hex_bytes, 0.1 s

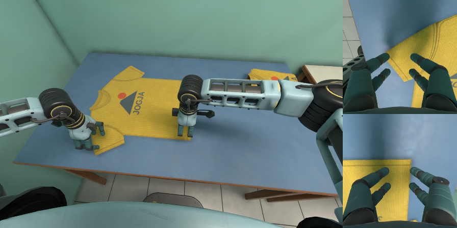R 56 521 281, 0 100 0, -10 0 -100, 40, tips 19 -28 131, 19 28 131, -19 28 131, -19 -28 131. L -297 521 230, 1 100 0, 10 0 99, 40, tips 19 28 131, 19 -28 131, -19 -28 131, -19 28 131. Base. Head 6 56. Camera 577, 0 83 56, 100 0 0

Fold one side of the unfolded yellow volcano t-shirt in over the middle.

7FC7FF830800800800A3B80080080080080080080080080080080080080880282C800800800A3C800800800800800800800800800800800800800800800800800
